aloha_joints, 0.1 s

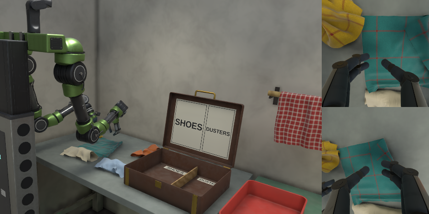R joints -10 14 97 47 -89 106, 573 -30 887, 18 17 -97, 1 -99 -17, 27, tips 0 -22 145, 12 21 147, -12 22 146. L joints -7 5 109 39 -97 105, 512 103 871, 15 0 -99, 0 -100 0, 27, tips 0 22 145, 12 -21 147, -12 -21 146. Torso joints 617. Base. Camera -783 -1378 1532, 80 56 -23, 58 -81 5
[-0.116, 0.086, 1.902, 0.686, -1.700, 1.827, 0.21, 0.000, 0.022, 0.145, 0.012, -0.021, 0.147, -0.012, -0.021, 0.146, -0.182, 0.244, 1.698, 0.814, -1.554, 1.843, 0.21, 0.000, -0.022, 0.145, 0.012, 0.021, 0.147, -0.012, 0.022, 0.146, 0.617, 0.000, 0.000, 0.000]

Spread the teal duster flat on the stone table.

[-0.098, 0.112, 1.799, 0.695, -1.706, 1.813, 0.21, 0.000, 0.022, 0.145, 0.012, -0.022, 0.147, -0.012, -0.022, 0.147, -0.190, 0.350, 1.474, 0.881, -1.529, 1.833, 0.21, 0.000, -0.022, 0.145, 0.012, 0.021, 0.147, -0.012, 0.021, 0.146, 0.617, 0.000, 0.000, 0.000]
